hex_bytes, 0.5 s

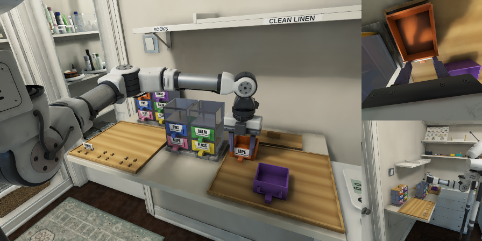R 175 401 606, 0 100 0, 89 0 -45, 53. Base. Camera 456, -3 42 91, 100 8 0

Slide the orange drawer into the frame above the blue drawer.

8007FF804800800800617800800800
